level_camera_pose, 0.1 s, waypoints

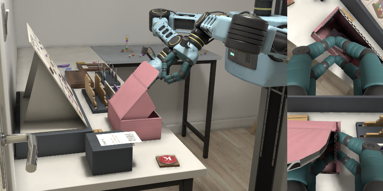R -25 381 1313, -74 63 -23, -31 -1 95, 0, tips 19 -6 131, 19 8 130, -19 8 131, -19 -6 130. L 88 314 1191, -59 76 -27, -75 -40 52, 0, tips 18 6 130, 19 -6 130, -19 -6 131, -19 5 131. Base. Camera 508, 1 30 95, 100 -3 0
R494595578426563477469499595000t500500500i500500500m500500500r500500500 L522579548441576473425460552000t500500500i500500500m500500500r500500500 B500500500

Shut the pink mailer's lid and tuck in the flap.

R494595578427564477469499595000t500511494i500487494m500483492r500512494 L521572553449583477414452517000t500498499i500504498m500504498r500496498
